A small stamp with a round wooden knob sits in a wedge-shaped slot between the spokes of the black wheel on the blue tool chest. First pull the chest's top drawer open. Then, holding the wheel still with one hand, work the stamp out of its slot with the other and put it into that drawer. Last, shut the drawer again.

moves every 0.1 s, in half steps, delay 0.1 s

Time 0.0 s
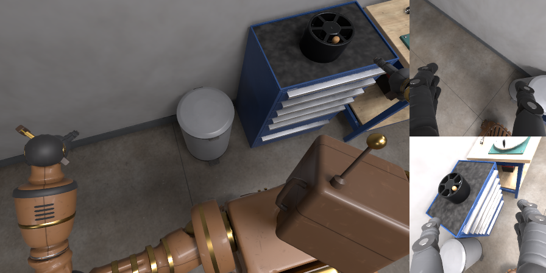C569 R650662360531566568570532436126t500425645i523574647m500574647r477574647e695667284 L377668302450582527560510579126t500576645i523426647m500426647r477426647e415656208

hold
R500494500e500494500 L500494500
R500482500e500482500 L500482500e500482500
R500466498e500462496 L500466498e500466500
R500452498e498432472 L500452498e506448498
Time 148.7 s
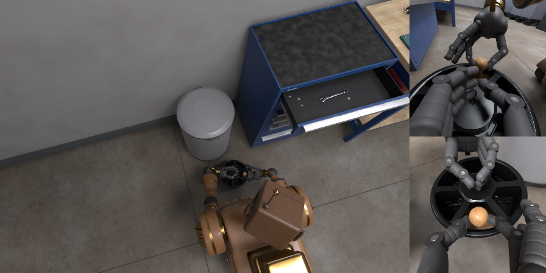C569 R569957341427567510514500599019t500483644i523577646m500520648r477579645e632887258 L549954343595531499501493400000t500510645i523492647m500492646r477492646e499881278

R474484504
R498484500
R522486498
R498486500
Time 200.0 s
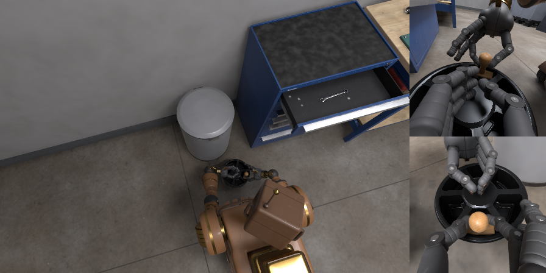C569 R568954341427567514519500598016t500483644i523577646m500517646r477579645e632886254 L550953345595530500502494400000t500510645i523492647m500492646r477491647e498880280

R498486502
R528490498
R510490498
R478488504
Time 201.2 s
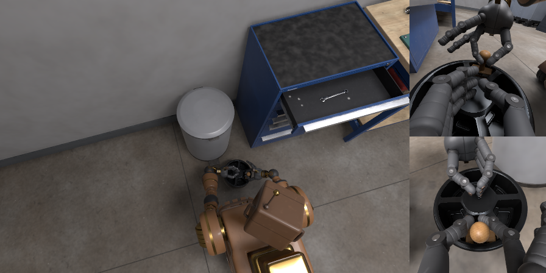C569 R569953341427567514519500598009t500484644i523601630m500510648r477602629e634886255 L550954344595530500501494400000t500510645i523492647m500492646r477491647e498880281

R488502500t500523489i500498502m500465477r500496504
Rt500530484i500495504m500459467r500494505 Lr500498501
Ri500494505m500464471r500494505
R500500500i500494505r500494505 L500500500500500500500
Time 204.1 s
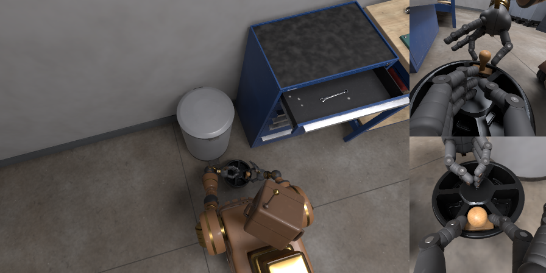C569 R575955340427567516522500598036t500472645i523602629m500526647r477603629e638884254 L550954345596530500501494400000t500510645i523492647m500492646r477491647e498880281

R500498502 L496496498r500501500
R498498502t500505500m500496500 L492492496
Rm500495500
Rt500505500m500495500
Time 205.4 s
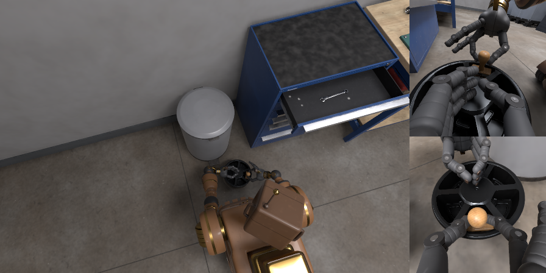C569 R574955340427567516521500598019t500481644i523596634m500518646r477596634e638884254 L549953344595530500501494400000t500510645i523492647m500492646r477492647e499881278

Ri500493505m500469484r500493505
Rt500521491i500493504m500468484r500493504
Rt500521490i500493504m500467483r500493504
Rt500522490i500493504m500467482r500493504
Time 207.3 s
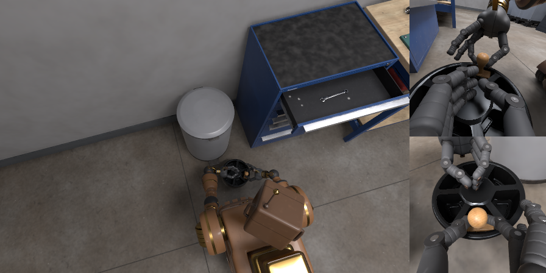C569 R570954342427567516521500598017t500482644i523577645m500517646r477578645e633886255 L549953344595530500501494400000t500510645i523492647m500492646r477492647e499881278

R482498502
R482498504
R488496504 L500502500
R496496500 L504506502498500502500
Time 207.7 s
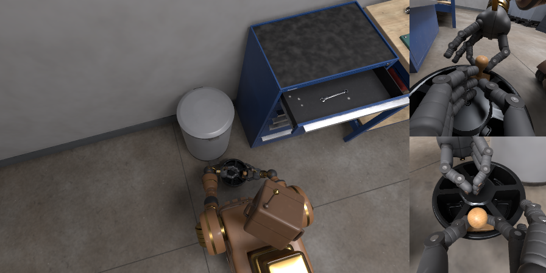C569 R567955342427567516522500598017t500482644i523577645m500517646r477578645e630887255 L549953344595530500501494400000t500510645i523492647m500492646r477492647e498881279

L506510502
R502496500 L504508502500500502500r500499500
L502512498
L502514496
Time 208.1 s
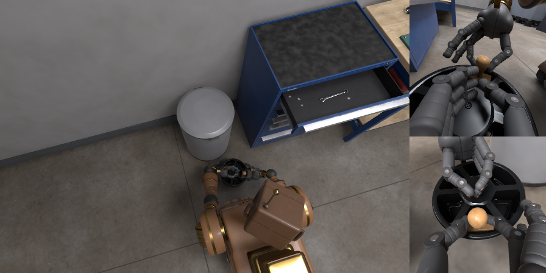C569 R566955342427567516522500598018t500482644i523577645m500517646r477578645e630887255 L549954345595531499502493400000t500510645i523492647m500492646r477495645e498879282

L500516494r500495502
Lr500493503
Lr500492504
Lr500490505
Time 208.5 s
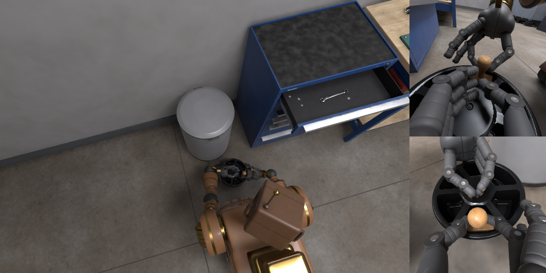C569 R566955342427567516522500598018t500482644i523577645m500517646r477578645e630887255 L550954346595530500502494400000t500510645i523492647m500492646r477497644e498878283

Lr500489505
R502494500 Lr500488505
R502488500 Lr500487506
R510486498 Lr500486506
R522486496 L498516492r500485507
R512486498 Lr500484507
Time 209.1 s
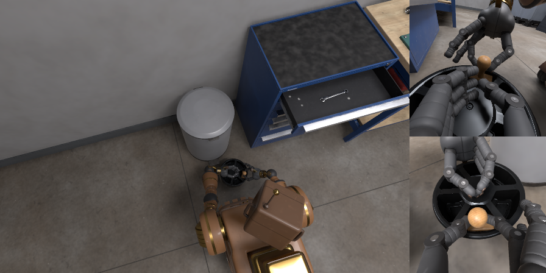C569 R568954342428567516522500598018t500482644i523577645m500518647r477578645e631886255 L550954345596529499501493400000t500510645i523492647m500492646r477496645e498878283

R478486504 Lr500483506
R480486506 Lr500482506
R512486500 L496518492r500481506
Lr500479507
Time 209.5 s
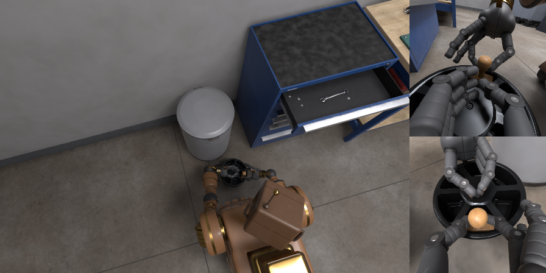C569 R567954342428567516522500598018t500482644i523577645m500518647r477578645e630887254 L550954345596529499501493400000t500510645i523492647m500492646r477496645e498878283

R484486504 L498518492r500479507
R482486504 Lr500478507
R514486500 Lr500477507
R516486500 Lr500476508
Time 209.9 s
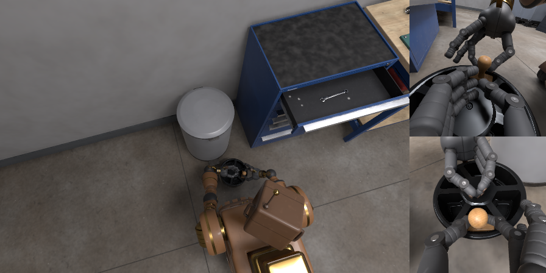C569 R567954342428567516522500598018t500482644i523577645m500518647r477578645e631887255 L550954345596529499501493400000t500510645i523492647m500492646r477496645e497878284

R484486504 Lr500475507
R482486504 Lr500475507
R512486498 Lr500474507
R516486498 Lr500473508
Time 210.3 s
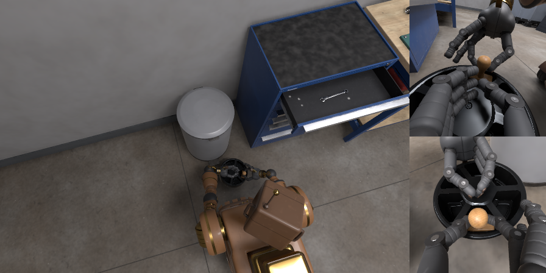C569 R567954342428567516522500598018t500482644i523577645m500518647r477578645e631887255 L550954345596529499501493400000t500510645i523492647m500492646r477495645e498878283

R484488504 L498518492
R482486504 Lr500473507
R514486496
R516486496 Lr500472507
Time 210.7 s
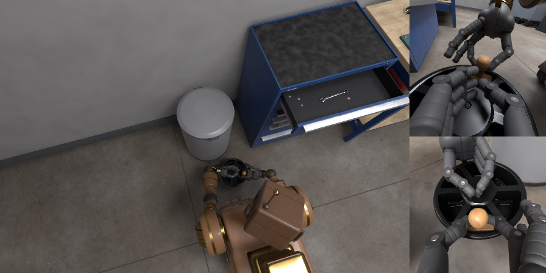C569 R567954342428567517522500598018t500482644i523577645m500518647r477578645e631887255 L550954345596530499501493400000t500510645i523492647m500492646r477494646e498878283

R484488502 Lr500472507
R482486504
R512486498 Lr500472507
hold
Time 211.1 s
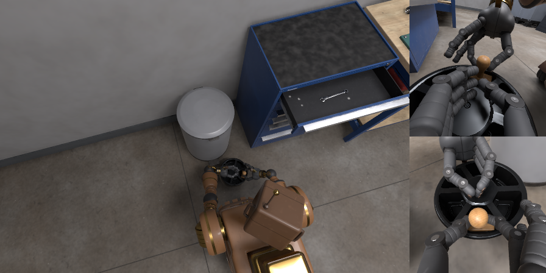C569 R567954342428567517522500598018t500483644i523577645m500518647r477578645e631887254 L550954345596529499501493400000t500510645i523492647m500492646r477493646e498878283

R484488502 Lr500472507
hold
R512486498 Lr500472507
R516486498
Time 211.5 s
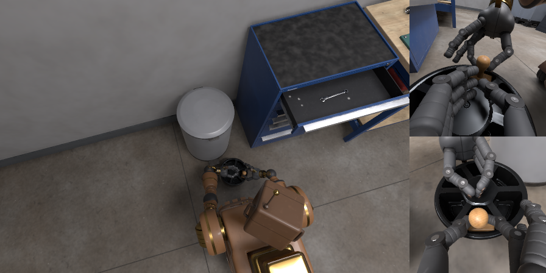C569 R567954342428567517522500597018t500483644i523577645m500518647r477578645e631887254 L550954345596529499501493400000t500510645i523492647m500492646r477492647e498878283

R484488502 Lr500472506
hold
R512486496
R516486498
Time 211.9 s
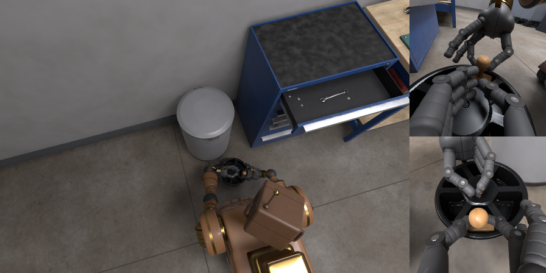C569 R567954342428567517522500597018t500483644i523577645m500518647r477578645e631887254 L550954345596529499501493400000t500510645i523492647m500492646r477492647e498878283

R484488504
R480488504
R512486496
R516486496
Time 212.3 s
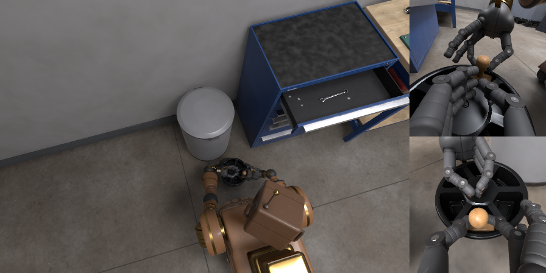C569 R567954342428567517522500597018t500483644i523577645m500519647r477578645e631887254 L550954345596529499501494400000t500510645i523492647m500492646r477491647e498878283

R484488502
Lr500474506
R512486498
R516486498
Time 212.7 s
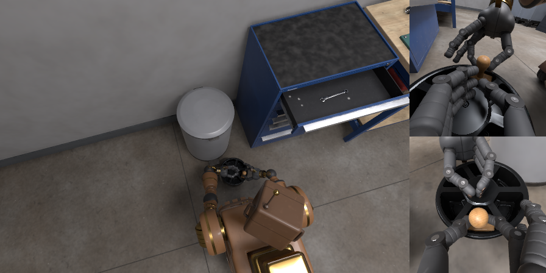C569 R567954342428567517522500597018t500483644i523577645m500519647r477578645e631887254 L550954345596529499501494400000t500510645i523492647m500492646r477491647e498878283

R482488502
R480488504 Lr500475506
R512486498 Lr500475506
hold
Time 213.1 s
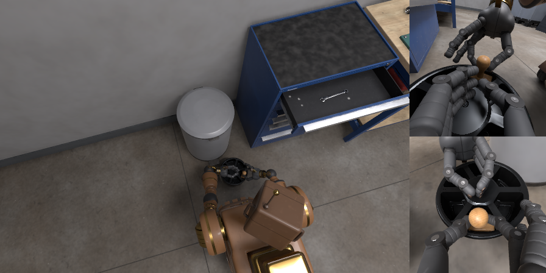C569 R567954342428567517522500597018t500483644i523577645m500519647r477578645e631887254 L550954345596529499501494400000t500510645i523492647m500492646r477490647e498878283

R484488502 Lr500476506
hold
R512486498 Lr500477506
R516486498
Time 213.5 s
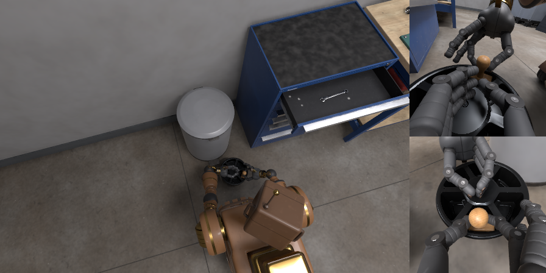C569 R567954342428567517522500597018t500483644i523577645m500519647r477578645e631887254 L550954345596529499501494400000t500510645i523492647m500492646r477490647e498878283

R482488502
R480488502 Lr500478505
R512486498
Lr500478506
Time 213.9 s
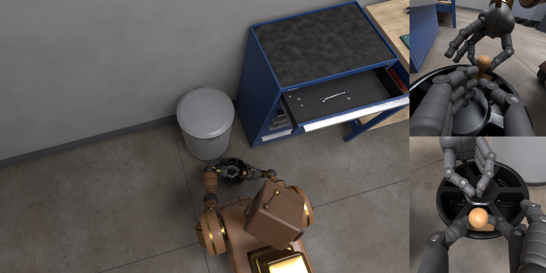C569 R567954342428567517522500597018t500483644i523577645m500519647r477578645e631887254 L550954345596529499501494400000t500510645i523492647m500492646r477490647e498878283

R484488504
R480488504
R512486498 Lr500479505
R524486496
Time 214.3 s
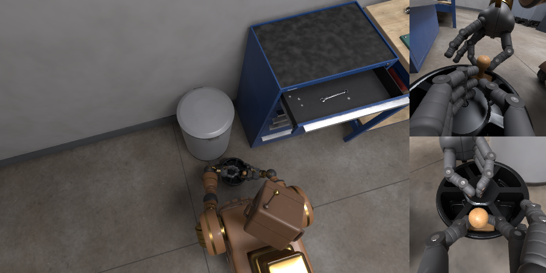C569 R567954342428567517522500597018t500483644i523577645m500519647r477578645e631887254 L550954345596529499501494400000t500510645i523492647m500492646r477490647e498878283

R504488498 Lr500480505
R490488500
Lr500481505
R494488502
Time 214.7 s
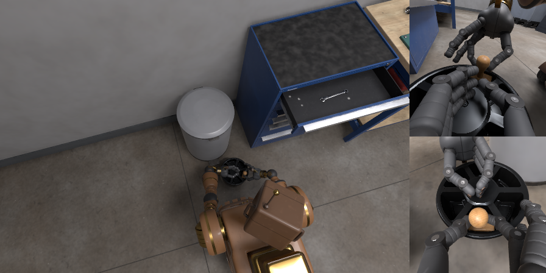C569 R567954342428567516522500598018t500483644i523577645m500518647r477578645e631886254 L550954345596529499501494400000t500510645i523492647m500492646r477490647e498878283

Lr500481505
Lr500482505
R504488500
R516488496
R506488500 Lr500483505
R476488506
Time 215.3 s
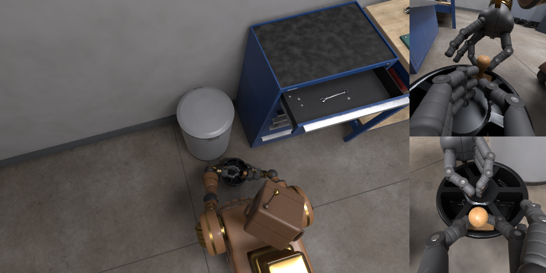C569 R568954342428567516522500598018t500483644i523577645m500518647r477578645e632886254 L550954345596529499501494400000t500510645i523492647m500492646r477490647e498878283

R478488504
R512486498 Lr500483505
R516486498
R482488504
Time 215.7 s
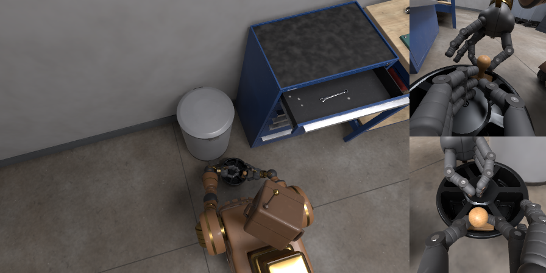C569 R568954342428567517522500597018t500483644i523577645m500518647r477578645e631886254 L550954345596529499501494400000t500510645i523492647m500492646r477491647e498878283

R480488504 Lr500484505
R514486498
R516486500
R482488506
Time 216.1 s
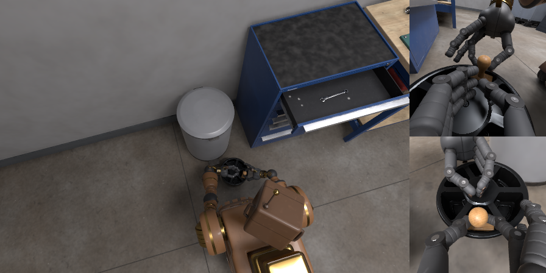C569 R568954342428567516522500598018t500483644i523577645m500518647r477578645e631886254 L550954345596529499501494400000t500510645i523492647m500492646r477491647e498878283

R480488506
R514486498
R516486498
R482488504
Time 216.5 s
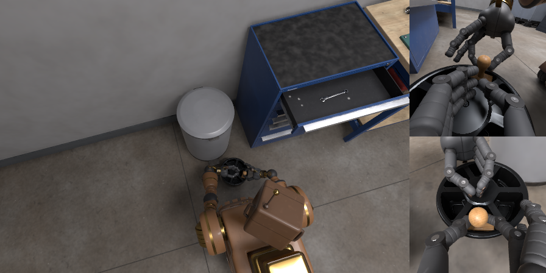C569 R568954342428567516522500598018t500483644i523577645m500518647r477578645e631886254 L550954345596529499501494400000t500510645i523492647m500492646r477491647e498878283

R480488506
R514486500 Lr500484505
R516486498
R482488504
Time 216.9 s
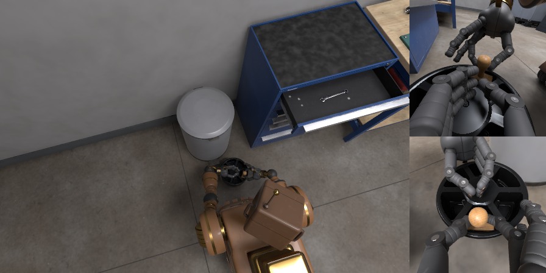C569 R568954342428567516522500598018t500483644i523577645m500519647r477578645e631886254 L550954345596529499501494400000t500510645i523492647m500492646r477491647e498878283

R480488504
R514486500
R516486500
R482488504
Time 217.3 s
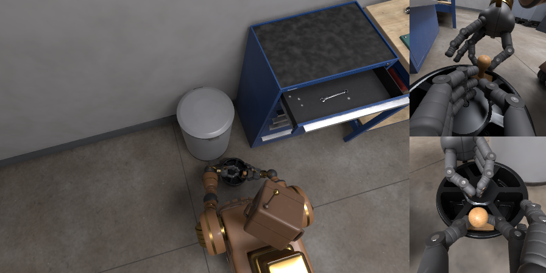C569 R568954342428567516522500598018t500483644i523577645m500518647r477578645e631886254 L550954345596529499501494400000t500510645i523492647m500492646r477491647e498878283

R480488504
R514486500 Lr500484505
R516488500
R482488504
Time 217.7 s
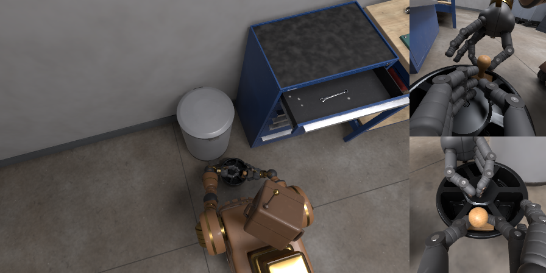C569 R568954342428567516522500598018t500483644i523577645m500518647r477578645e631886254 L550954345596529499501494400000t500510645i523492647m500492646r477491647e498878283

R480488504
R514486500
R516486500
R482488504
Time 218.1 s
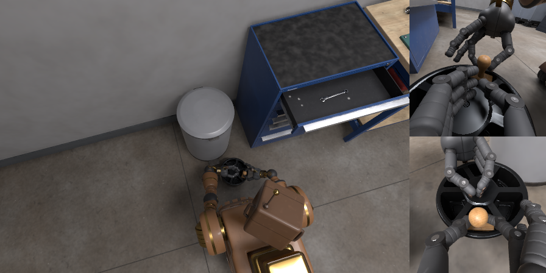C569 R568954342428567516522500598018t500483644i523577645m500519647r477578645e631886254 L550954345596529499501494400000t500510645i523492647m500492646r477492647e498878283

R480488504
R514486500
R516488500 Lr500483505
R482488504
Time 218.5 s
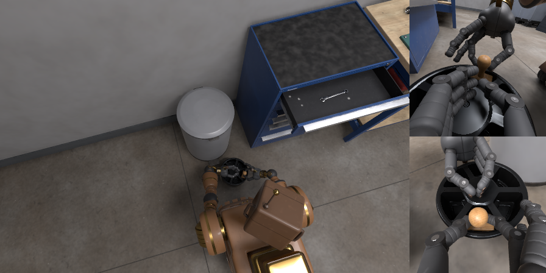C569 R568954342428567516522500598018t500483644i523577645m500518647r477578645e631886254 L550954345596529499501494400000t500510645i523492647m500492646r477492647e498878283

R480488504
R514486500
R518486500 Lr500483506
R482488504
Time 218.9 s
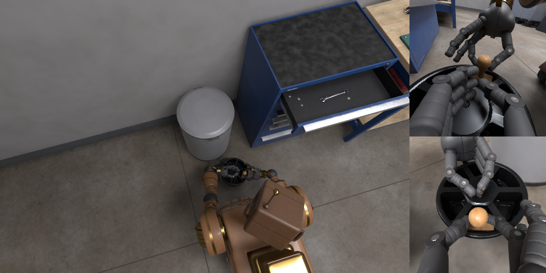C569 R568954342428567516522500598018t500483644i523577645m500519647r477578645e631886254 L550954345596529499501494400000t500510645i523492647m500492646r477491646e498878283

R480488504
R514486500
R518488500
R482488504
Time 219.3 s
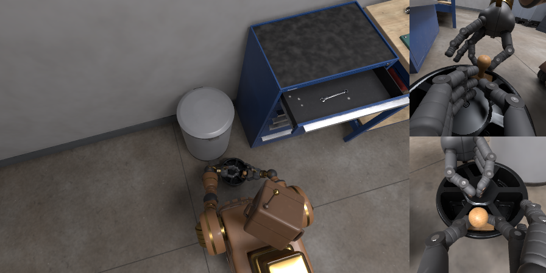C569 R568954342428567516522500598018t500483644i523577645m500518647r477578645e631886254 L550954345596529499501494400000t500510645i523492647m500492646r477491647e498878283

R480488504
R514486498
R518486500 Lr500483506
R482488504
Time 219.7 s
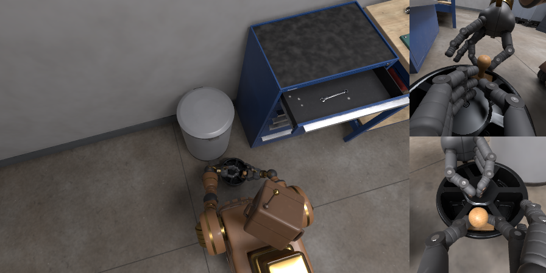C569 R568954342428567516522500598018t500483644i523577645m500518647r477578645e631886254 L550954345596529499501494400000t500510645i523492647m500492646r477491647e498878283

R480488504
R514486500
R524488498
R504488500
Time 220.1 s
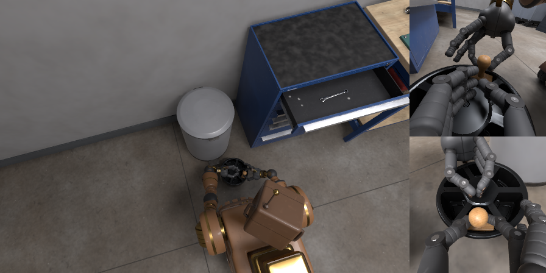C569 R568954342428567516522500598018t500483644i523577645m500519647r477578645e632886254 L550954345596529499501494400000t500510645i523492647m500492646r477491647e498878283

R490488502
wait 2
Lr500484505
hold
R502488500
